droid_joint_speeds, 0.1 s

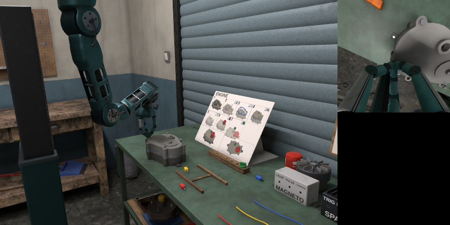R joints -24 4 106 36 -91 121, 371 197 105, 1 0 -100, -1 -100 0, 0, tips 0 -7 153, 6 4 153, -5 3 150. Torso joints 832. Base. Camera -109 -996 520, 44 87 -24, 89 -46 -5

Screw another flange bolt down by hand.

[-0.35, -0.22, 0.25, -1.25, 0.86, 2.23, 0.90, 0.000, 0.009, -0.012, -0.011, -0.010, -0.010, 0.010, 0.000, -0.010, -0.001, 0.000, 0.000, 0.00]
